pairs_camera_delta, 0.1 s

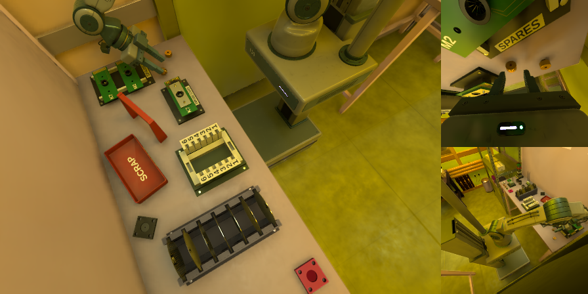R -207 -282 715, 61 26 75, 1 -95 32, 40. Base. Camera 1440, -4 -37 -93

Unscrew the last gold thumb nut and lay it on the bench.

position x=+0 y=+1 z=+4 rotation rx=-1.9 ry=+0.4 rz=-2.3 | base forward=+0 left=+0 turn_left=+0.0
